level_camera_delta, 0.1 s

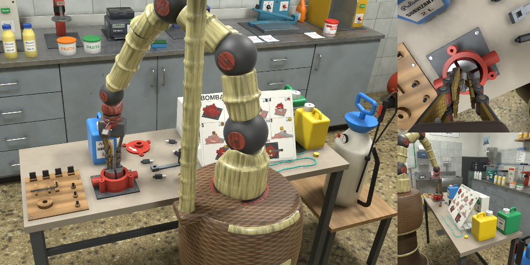R -260 912 1343, -1 100 0, 100 1 -7, 14. Base. Camera 1012, 3 50 87, 100 -6 0

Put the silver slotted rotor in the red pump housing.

R500506500500500500494 B500500500
